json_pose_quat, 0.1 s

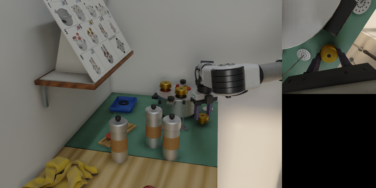R 619 -99 41, 1 -1 -100, -72 -69 0, 52. Base. Camera 466 1092 633, 33 -86 -38, -94 -35 -1
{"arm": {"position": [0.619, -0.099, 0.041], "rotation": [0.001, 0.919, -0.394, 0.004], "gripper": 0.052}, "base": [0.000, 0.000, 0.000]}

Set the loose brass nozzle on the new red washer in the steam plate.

{"arm": {"position": [0.619, -0.099, 0.054], "gripper": 0.043}}
